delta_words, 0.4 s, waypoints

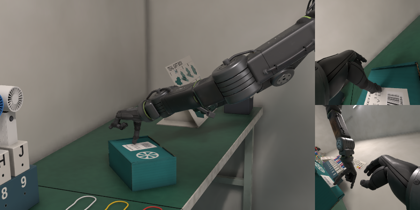R 22 396 1591, -76 36 -54, -16 -91 -38, 20, tips 13 23 104, 18 56 106, 4 55 105, -11 56 102, -23 58 91. L -114 457 1489, -36 91 21, 79 42 -45, 54, tips 16 6 104, 12 -85 105, 5 -37 62, -8 -34 56, -18 -33 50. Base. Camera 1369, 0 24 97, 100 1 0

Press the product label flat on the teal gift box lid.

R left 1 open 1t500500500i500500500r500500500l500500500 L left 20 down 2 near 12 tipleft 1 close 2t494498500i500498499m500500500r500500500l500500500 B500500500
